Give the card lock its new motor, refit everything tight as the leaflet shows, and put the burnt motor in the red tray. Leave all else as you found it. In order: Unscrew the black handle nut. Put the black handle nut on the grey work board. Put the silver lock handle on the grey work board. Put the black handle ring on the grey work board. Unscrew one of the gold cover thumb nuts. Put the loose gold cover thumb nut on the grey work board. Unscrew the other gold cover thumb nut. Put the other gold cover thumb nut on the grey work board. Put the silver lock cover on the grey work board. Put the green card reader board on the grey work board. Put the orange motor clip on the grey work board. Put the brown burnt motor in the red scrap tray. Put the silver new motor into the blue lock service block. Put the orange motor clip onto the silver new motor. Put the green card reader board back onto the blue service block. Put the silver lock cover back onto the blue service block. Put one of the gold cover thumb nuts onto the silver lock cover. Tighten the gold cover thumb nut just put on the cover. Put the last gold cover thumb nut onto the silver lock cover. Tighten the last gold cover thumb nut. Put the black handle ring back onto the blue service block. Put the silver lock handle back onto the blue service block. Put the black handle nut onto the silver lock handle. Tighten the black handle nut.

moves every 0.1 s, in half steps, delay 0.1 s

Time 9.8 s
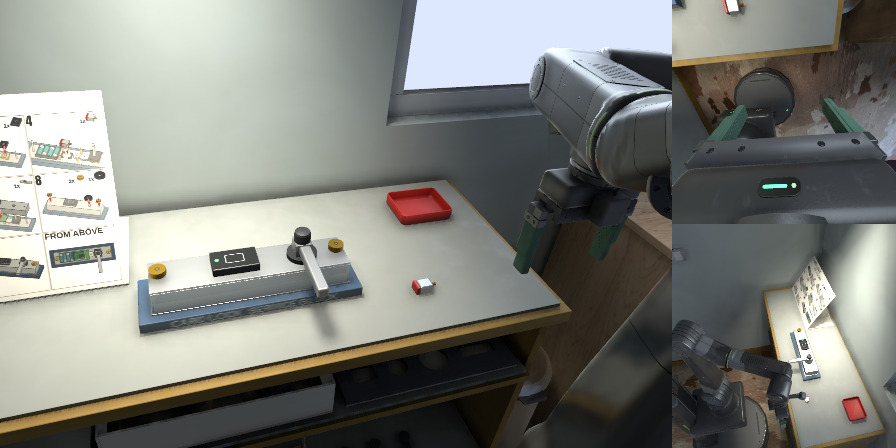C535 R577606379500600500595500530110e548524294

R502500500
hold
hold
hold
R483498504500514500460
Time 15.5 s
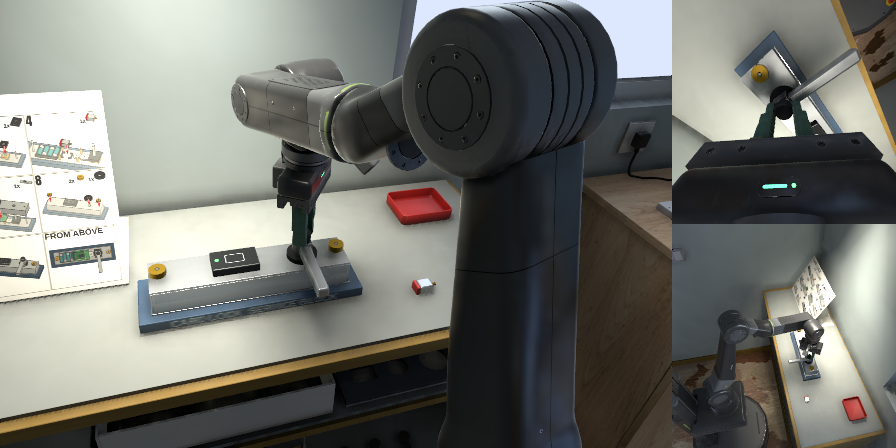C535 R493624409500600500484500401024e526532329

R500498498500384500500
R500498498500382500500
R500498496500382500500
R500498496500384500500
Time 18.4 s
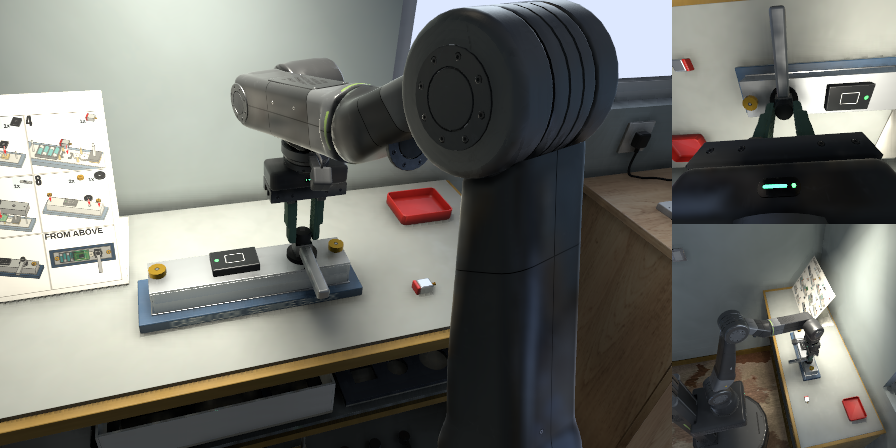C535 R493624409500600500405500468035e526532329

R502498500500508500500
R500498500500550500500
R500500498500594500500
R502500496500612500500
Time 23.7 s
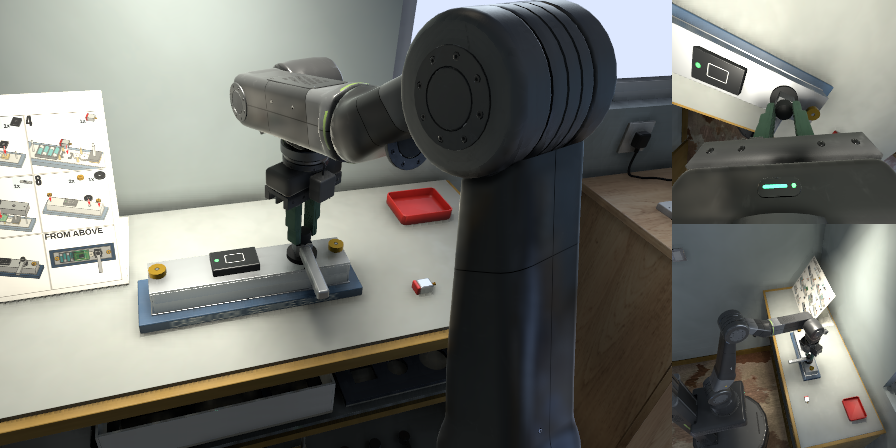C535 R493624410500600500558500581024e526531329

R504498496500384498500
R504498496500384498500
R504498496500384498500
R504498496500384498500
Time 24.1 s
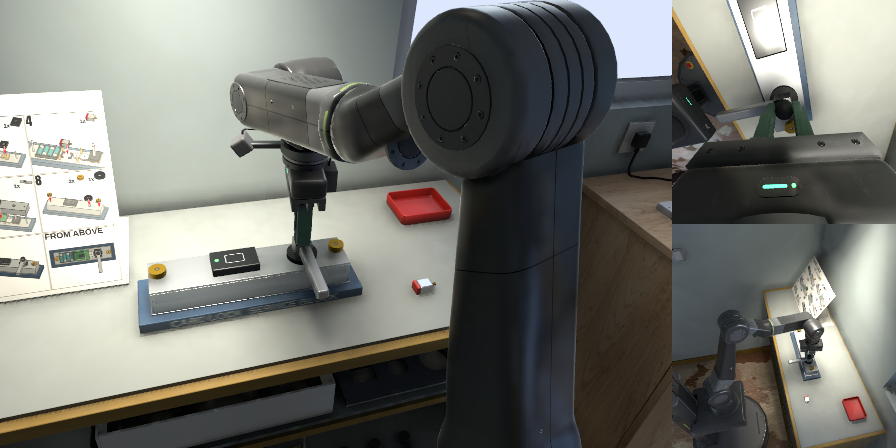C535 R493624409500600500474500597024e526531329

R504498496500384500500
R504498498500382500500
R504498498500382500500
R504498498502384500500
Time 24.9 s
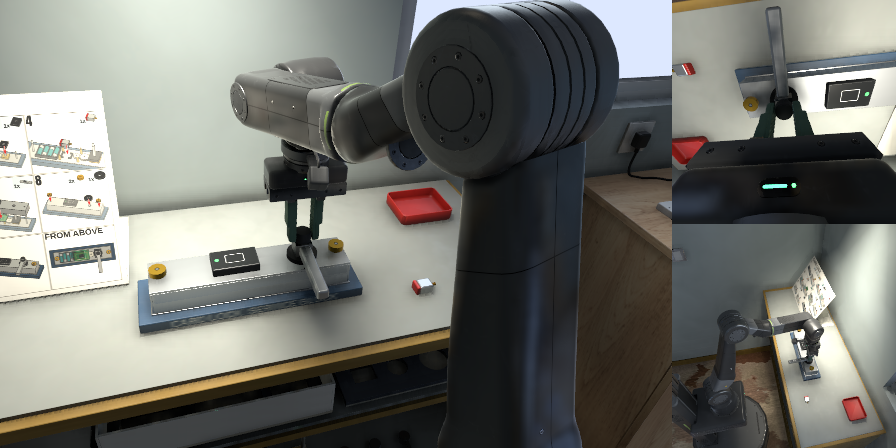C535 R493623409500600500405500469024e526531329

hold
R502498498500500500511
hold
hold
hold
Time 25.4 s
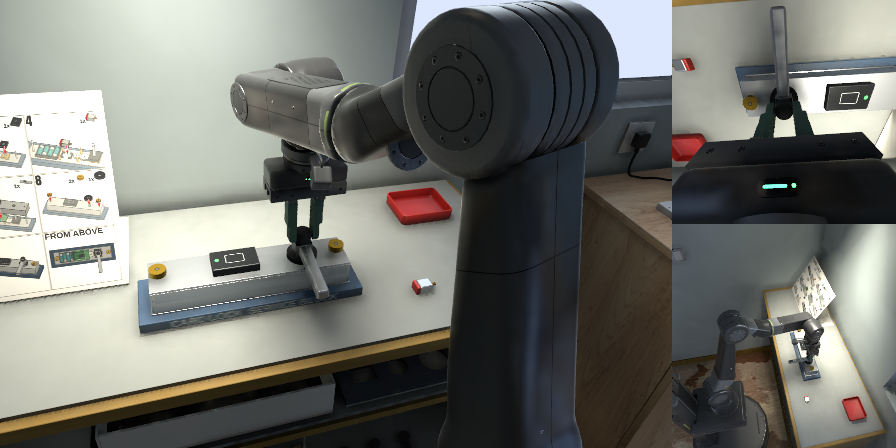C535 R493623409500600500405500467024e526531329

R502498498500508500500
R502500498500550500500
R500500498500594500500
R500498498500612500500
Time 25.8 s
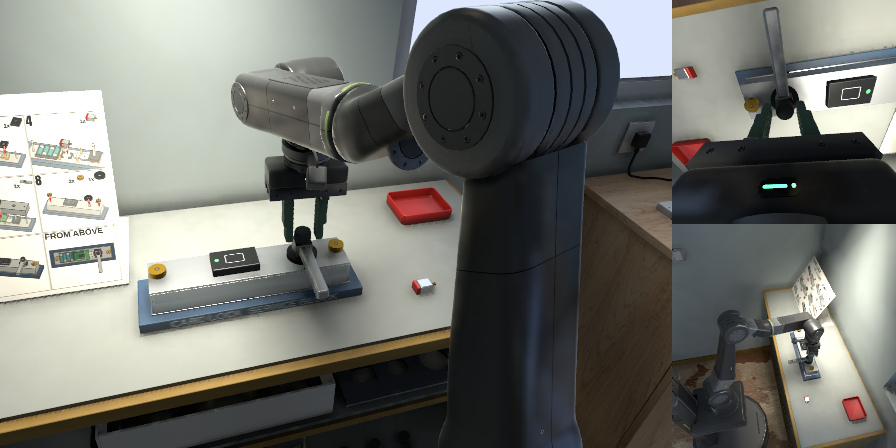C535 R493623409500600500401500483035e526531329

R500498498500616500500
R502498498500616500500
R502498498500616500500
R502498498500616500500
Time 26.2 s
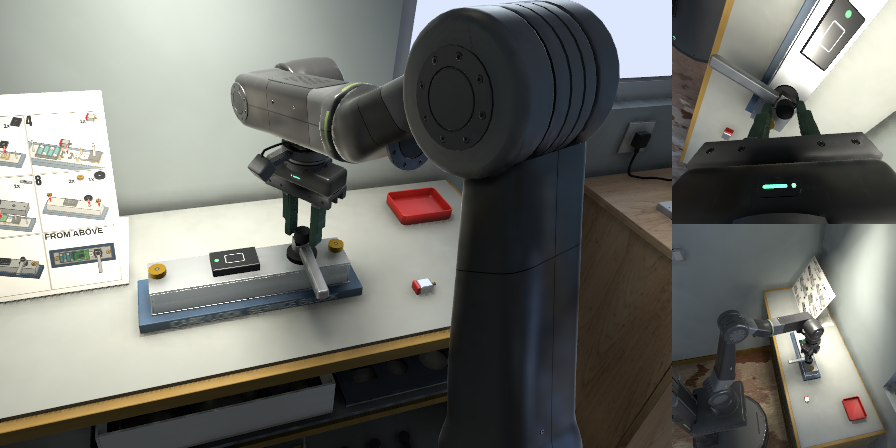C535 R493623409500600500424500565035e526531329

R500500498500616500500
R500500498500616500500
R500498498500616500500
R502498498500618500500
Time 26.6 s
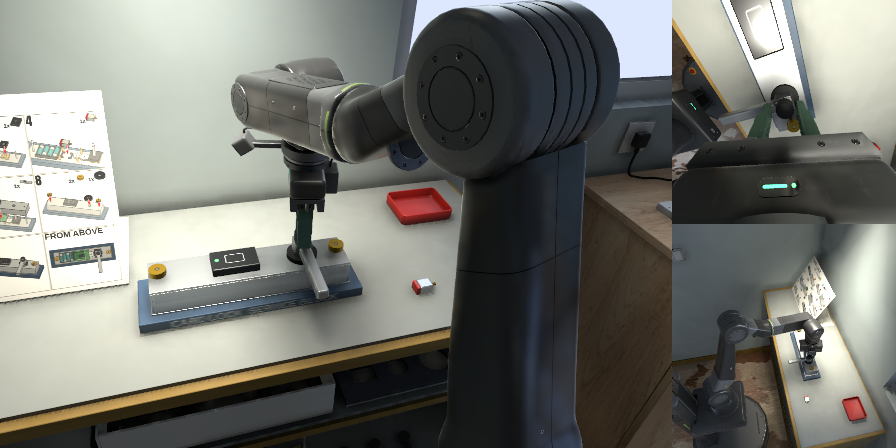C535 R493624409500600500502500600035e526531329

R502498498500618500500
R502498500500616500500
R500498500500616500500
R500500498500616500500
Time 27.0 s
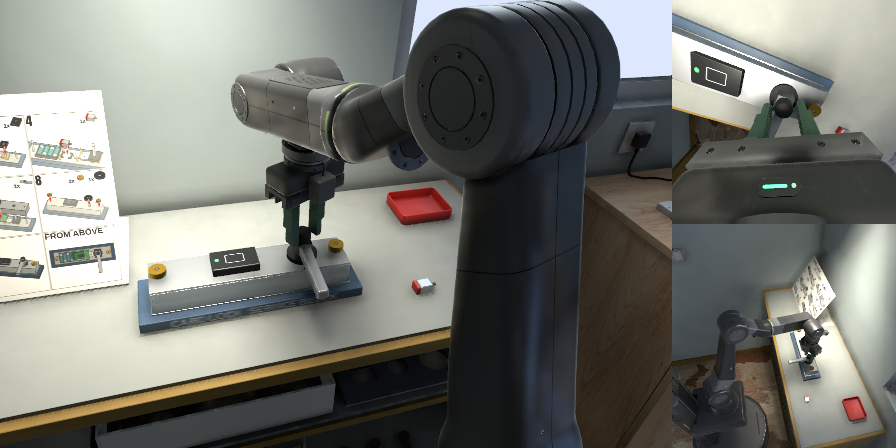C535 R493623409500600500580500561035e526531329

R500500496500616500500
R502498498500616500500
R502498498500616500500
R500498498500616500500
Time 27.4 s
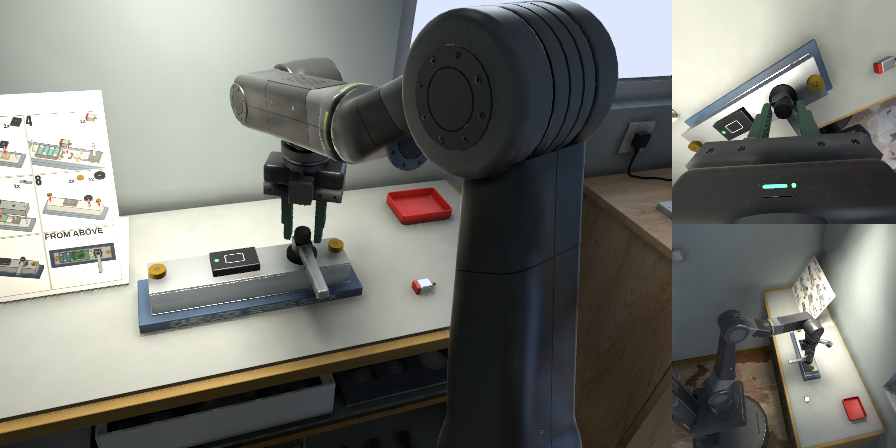C535 R493623409500600500594500466035e526532329

R500498498500616500500
R502498498500616500500
R502500498502616500500
R500500498502616500500
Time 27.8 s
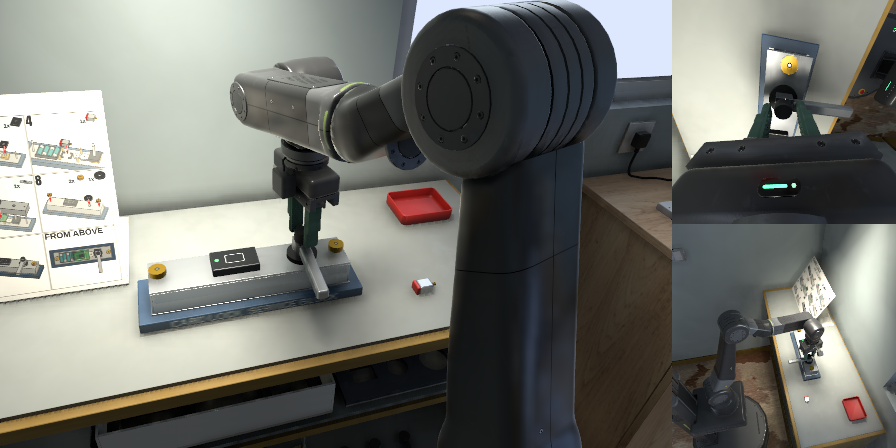C535 R493623409500600499543499410035e526532329

R500498498500616502500
R502498498500618502500
R502498498500610500500
R500498498500566500500
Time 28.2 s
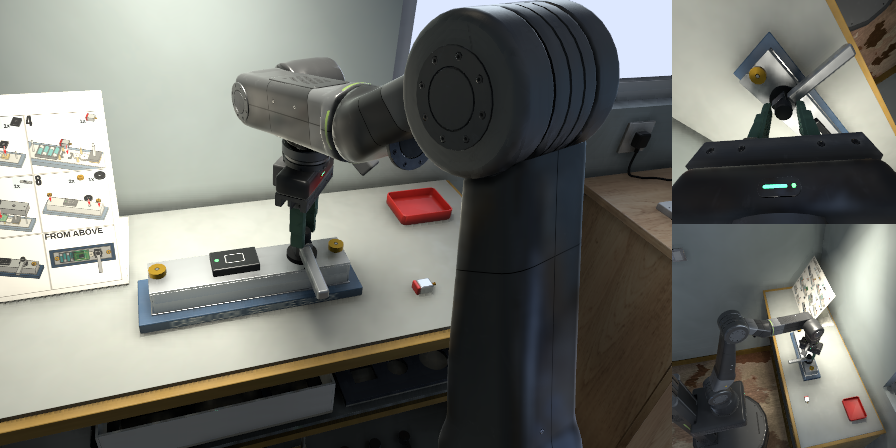C535 R493624409499600500456499410035e526531329

R500498500500522500500
hold
hold
R502498498502500500465
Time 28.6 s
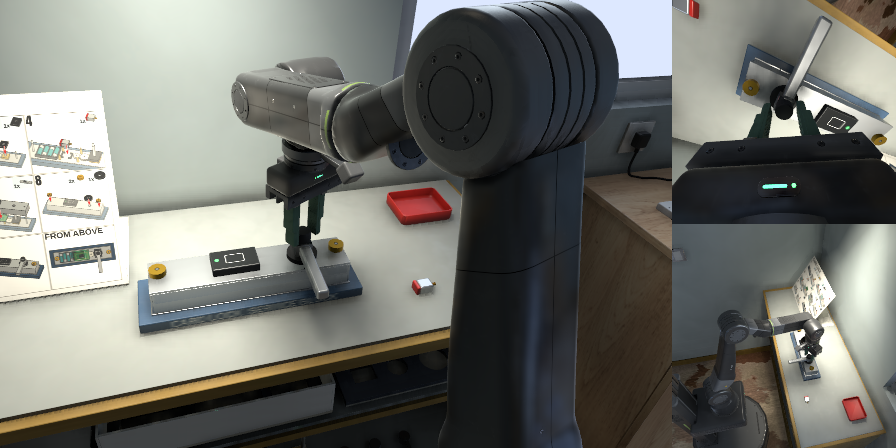C535 R493623409500600500431499427035e526532329

hold
hold
R500500498
hold
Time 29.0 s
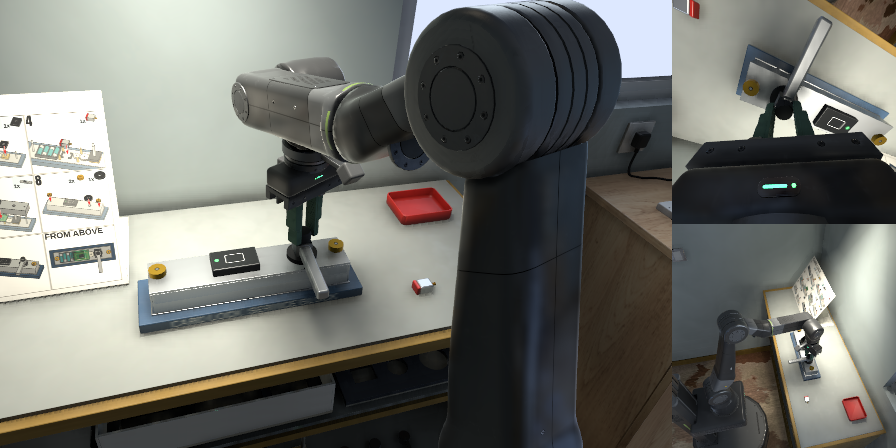C535 R493623409500600500431500427025e526531329

hold
R500500498500490500500
R500500498500450500500
R500500498500408500500
R500500498500388500500
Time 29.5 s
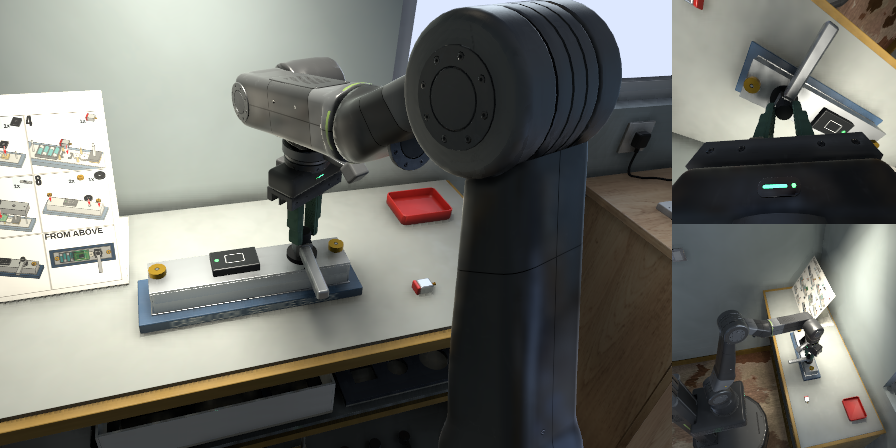C535 R493623409499600500453500412025e526531329

R500500498500384500500
R500500498500384500500
R500500496500382500500
R500500496500382500500
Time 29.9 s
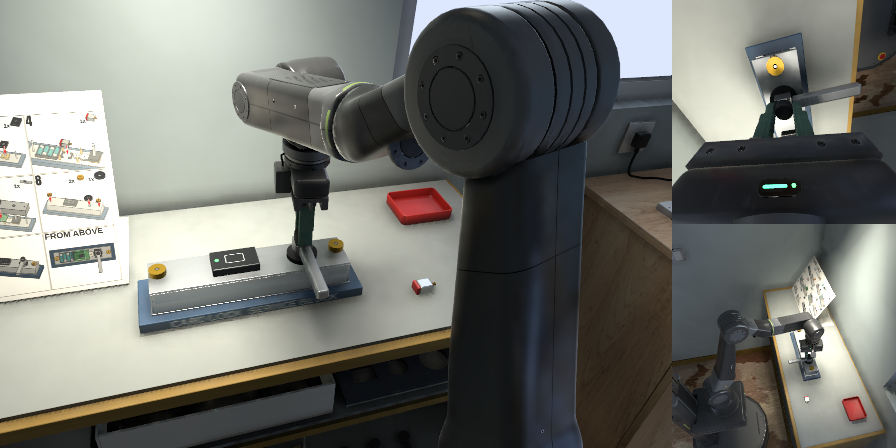C535 R493623410500600500528500404025e526531329

R500500496500384500500
R501500494500384500500
R503500494500384500500
R503500494500384500500
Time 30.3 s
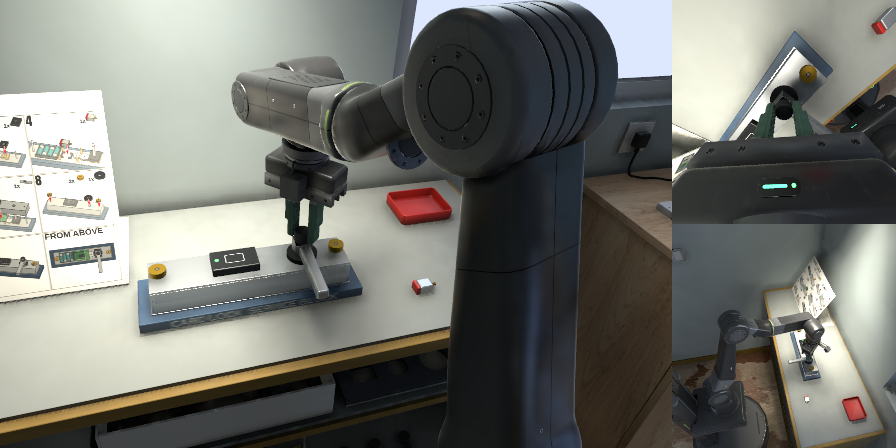C535 R493623410500600500592500462025e526532329

R503500494500384500500
R503500494500382500500
R505500494500382498500
R505500494500384498500
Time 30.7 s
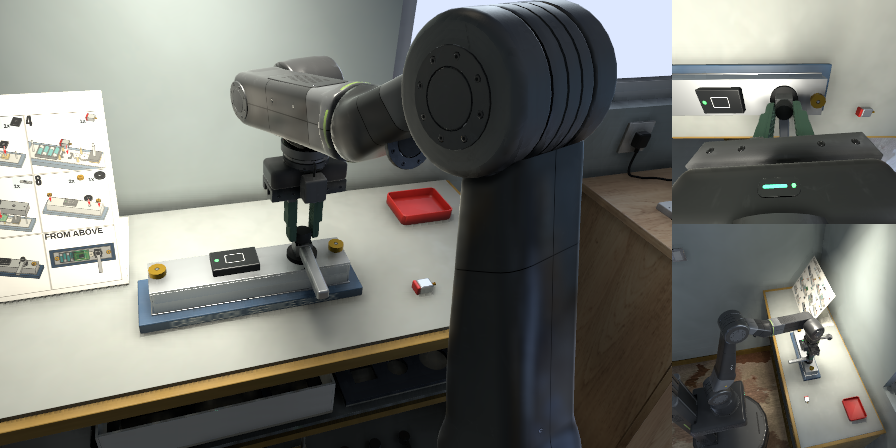C535 R493623410500600500588500548025e526532329

R505500494500384498500
R505500494500384498500
R504500496500384498500
R506500497500384500500
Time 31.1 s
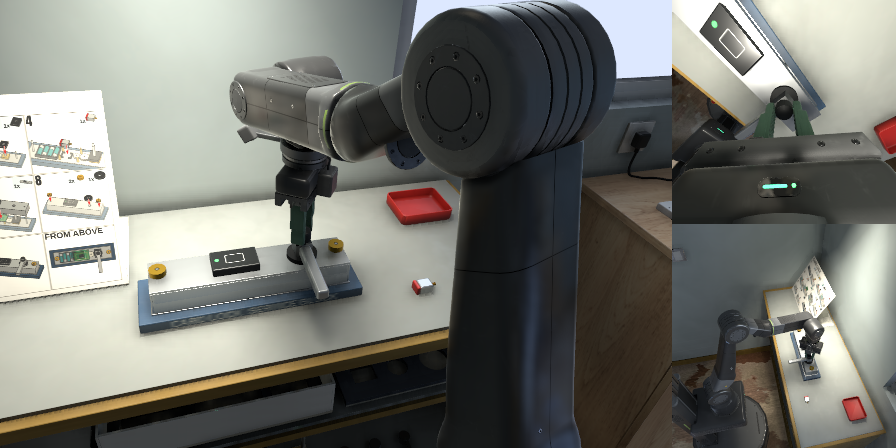C535 R493623410500600500518500598025e526532329

R506500497500384500500
R506500497502384498500
R506500499502384500500
R504500498500384500500
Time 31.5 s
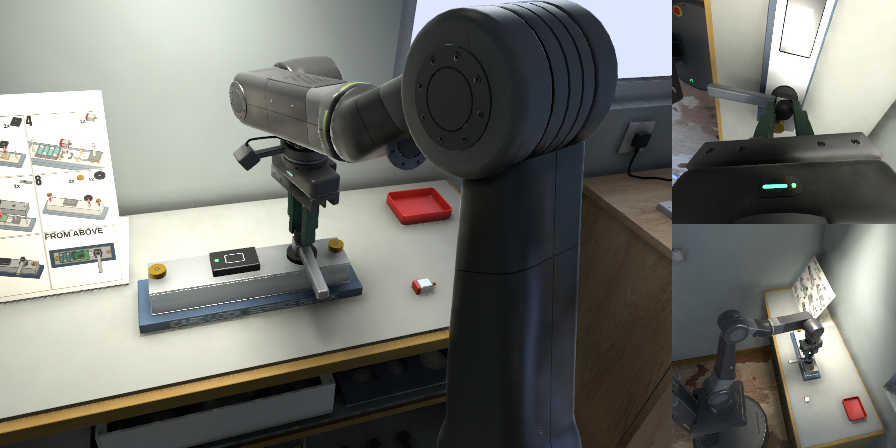C535 R493623409500600500435500576025e526531329

R504500498500382500500
R504500498500382500500
R504500498500392500500
R504500498500434500500
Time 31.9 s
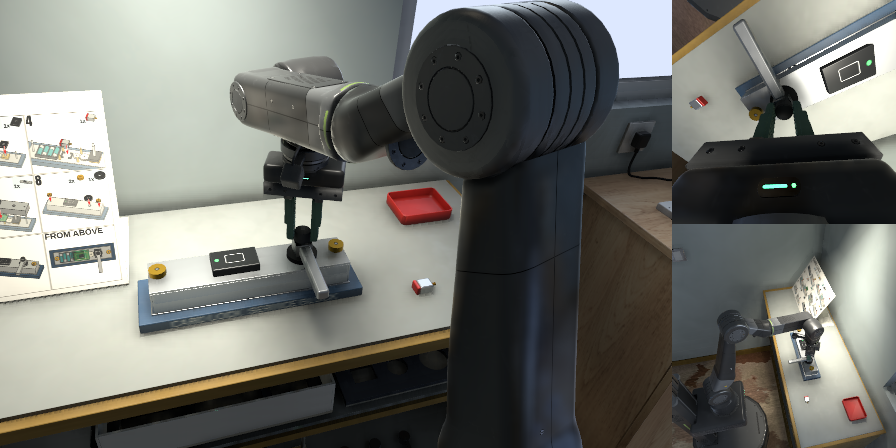C535 R493623409500600500400500497025e526531329

R502500500500478500500
hold
hold
R502498498500500500500
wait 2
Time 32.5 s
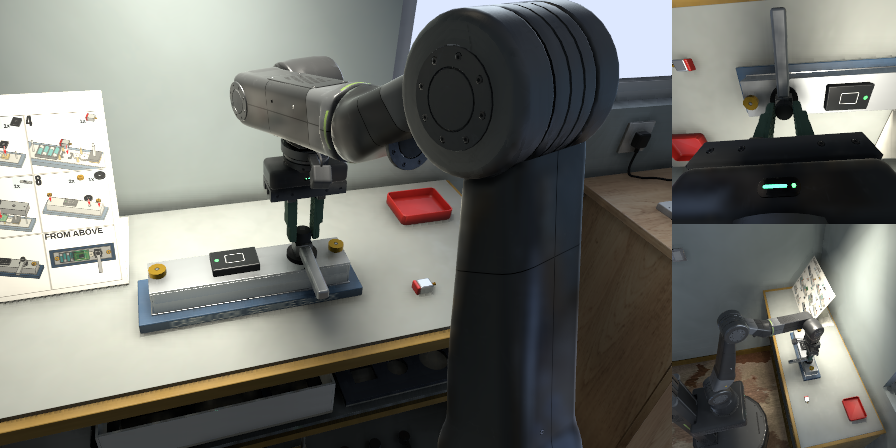C535 R493623409500600500405500467025e526531329

hold
R502498498500500500510
hold
hold
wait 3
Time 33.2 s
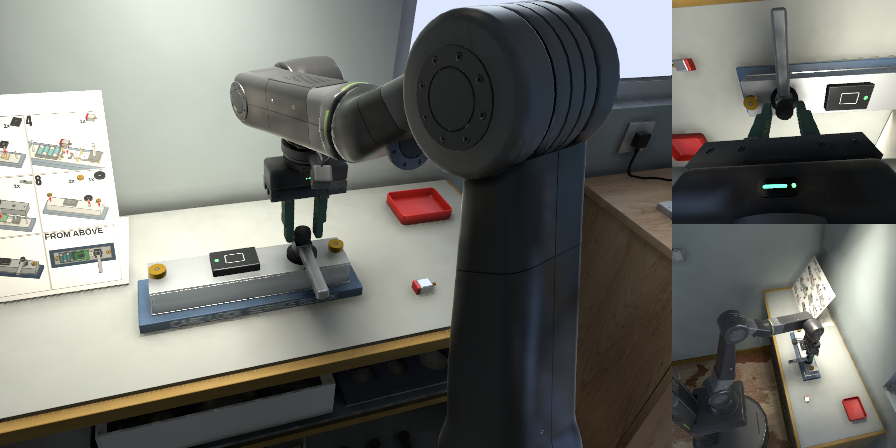C535 R493623409500600500406500467035e526531329

R500500500500520500500
R500500500500564500500
R502500498502600500500
R502498498502614500500
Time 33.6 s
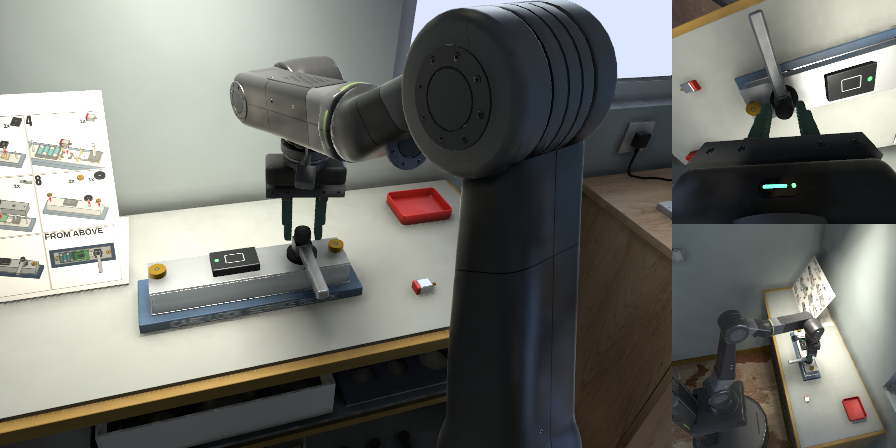C535 R493623409500600500400500499035e526532329

R500498498500616500500
R500498498500616500500
R500500498500618500500
R502498498500618500500
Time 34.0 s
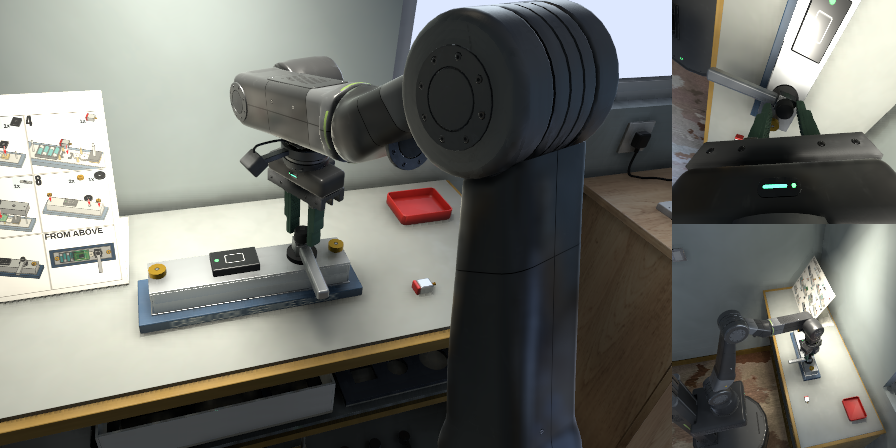C535 R493623409500600500437500577035e526531329

R502498498500616500500
R502498498500616500500
R500500498500616500500
R500500498500616500500
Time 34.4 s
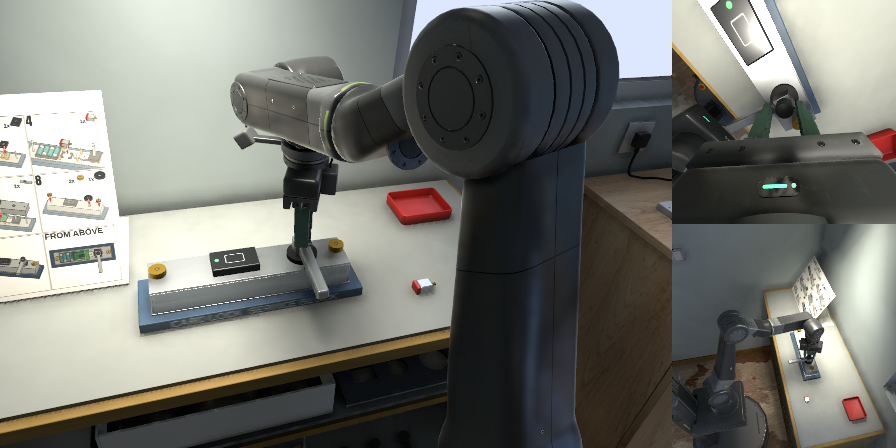C535 R493623409500600500521500598035e526531329

R500498498500616500500
R502498498500616500500
R502498498500616500500
R502498498500616500500
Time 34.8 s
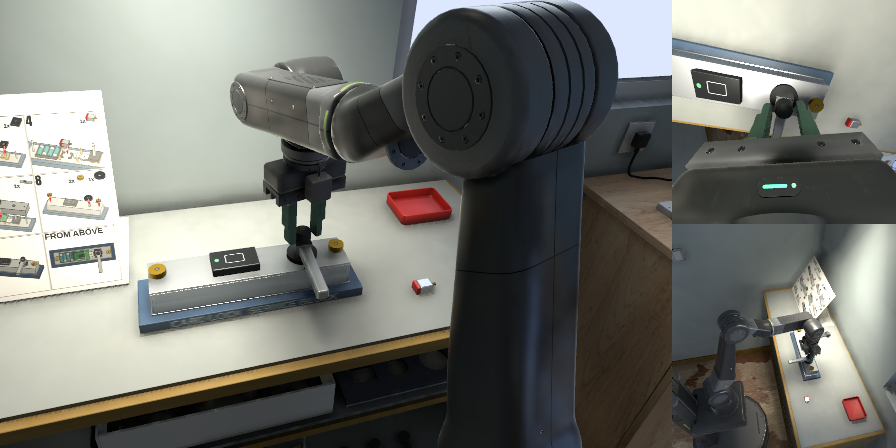C535 R493623409500600500589500546035e526532329

R500498498500616500500
R500498498500616500500
R500500498500616500500
R502500498500618500500
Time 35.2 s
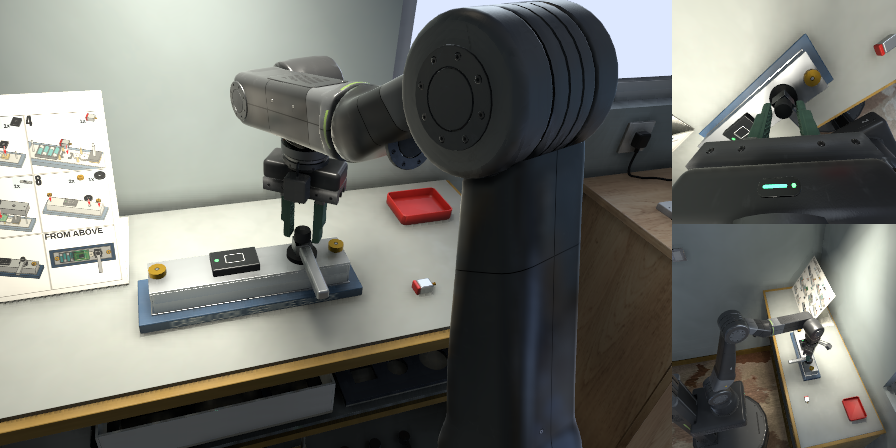C535 R493623409500600499592500460035e526532329

R502498498500618500500
R502498498502616500500
R500498498502616500500
R500498498500616500500
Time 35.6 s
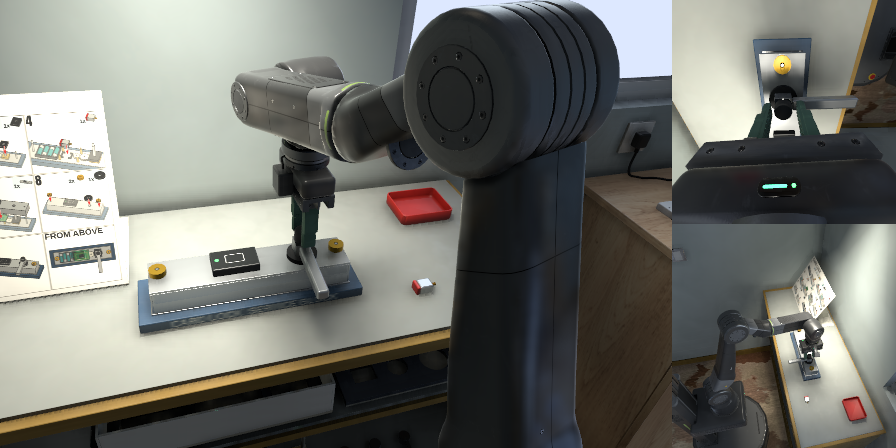C535 R493623409500600500526500403035e526531329

R500498500500616500500
R502500498500616500500
R502500498500598500500
R502498498500552500500
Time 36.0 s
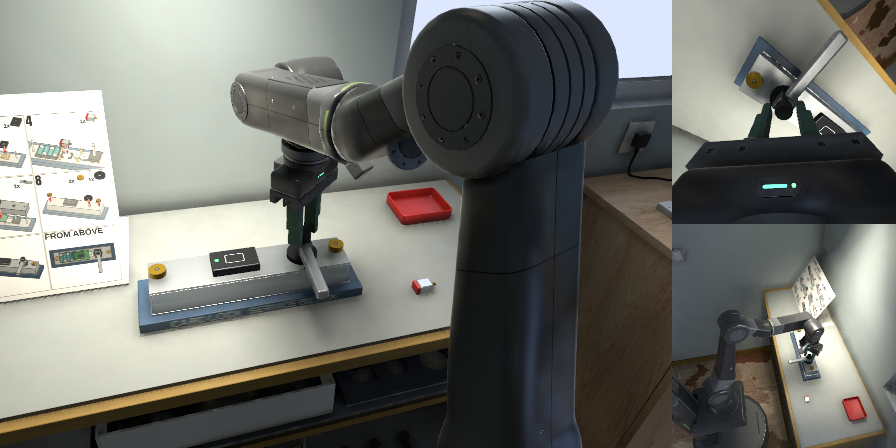C535 R493623409500600500443500418035e526532329

R500498498
R500498498502502500500
hold
hold
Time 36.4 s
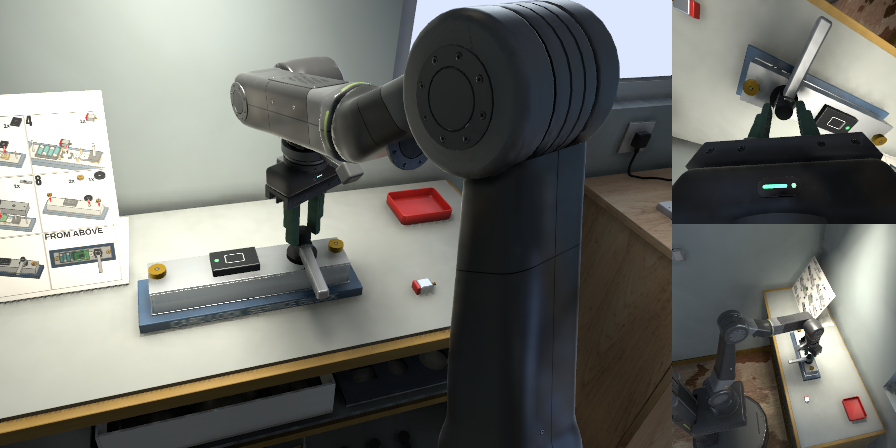C535 R493623409500600500431500427035e526531329

R500498498500498500465
hold
hold
hold
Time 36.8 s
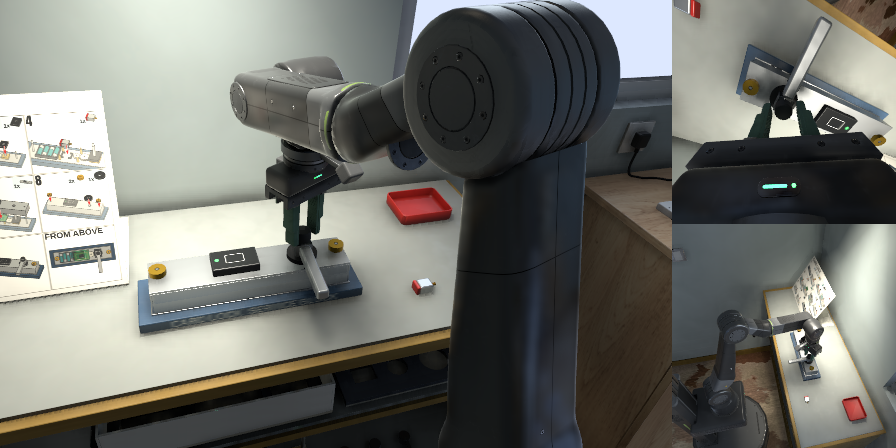C535 R493623409500600500432500427027e526531329

hold
hold
R502500498500482500500
R502498498500436500500
R500498498500400500500
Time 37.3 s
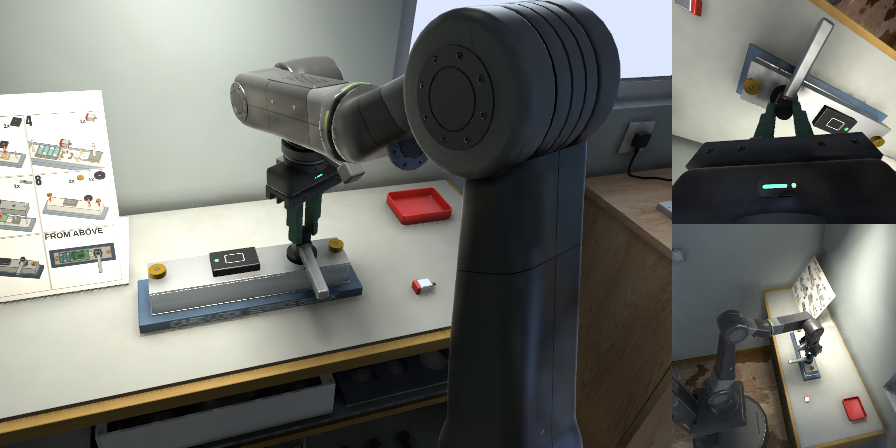C535 R493623409500600500436500423024e526531329

R500498498500386500500
R500498498500384500500
R500498496500384500500
R500498496500384500500
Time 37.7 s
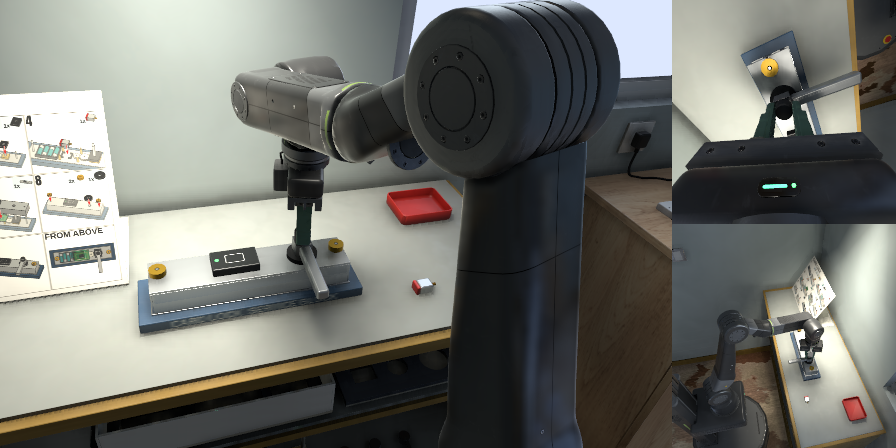C535 R493623410500600500513500401024e526531329

R500498496500384500500
R500498496500382500500
R500498496500382500500
R503498494500384500500
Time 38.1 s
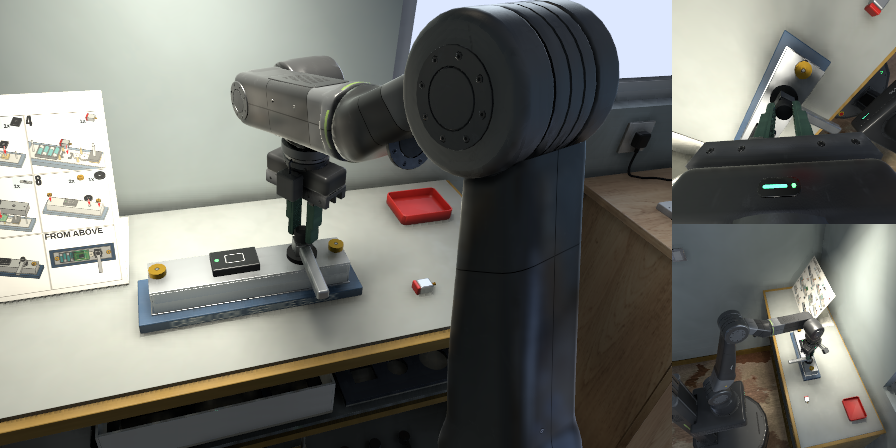C535 R493623410500600500585500448024e526531329

R503498494500384500500
R503498494500384500500
R503498494500384498500
R503498494500384498500
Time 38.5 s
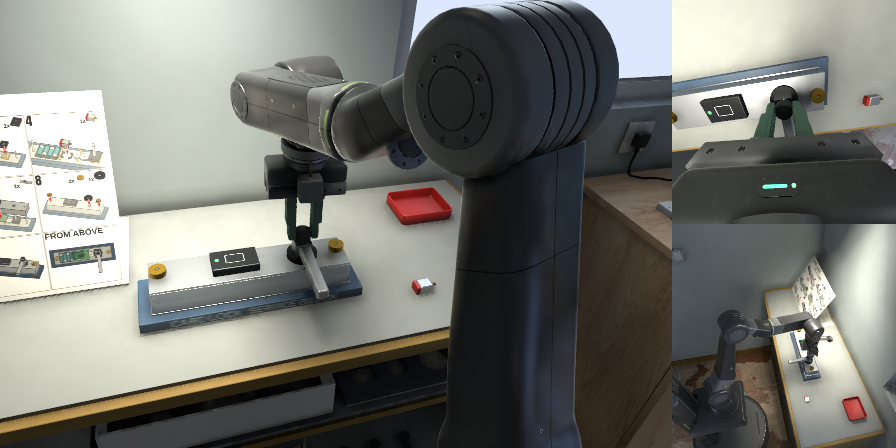C535 R493623410500600500594500533024e526531329

R505498494500384498500
R505498494500382498500
R504498496500382498500
R504498496500384498500
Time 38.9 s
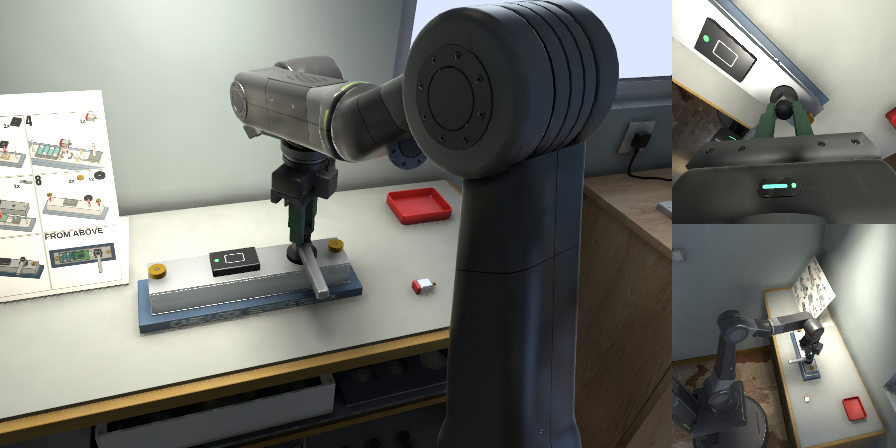C535 R493623410500600500533500594024e526531329

R504498496500384498500
R504498496500384498500
R504498496500384500500
R504498498500384500500
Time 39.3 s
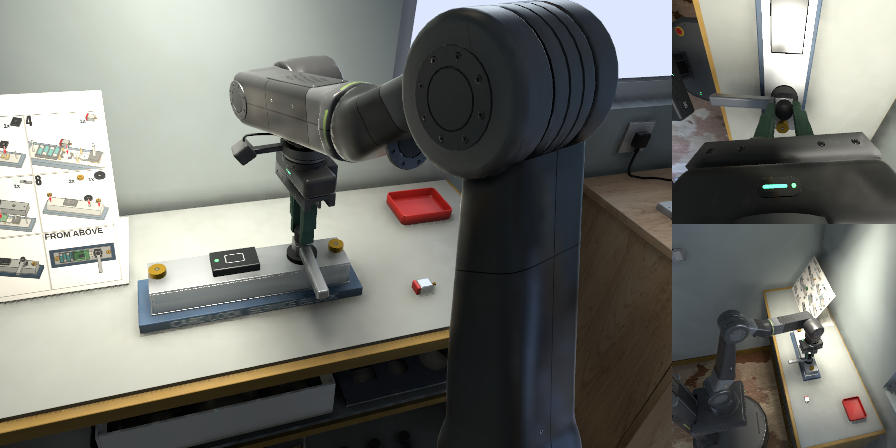C535 R493623409500600500447500585024e526531329

R504498498502384500500
R504498498502384500500
R504498498500384500500
R502498498500402500500
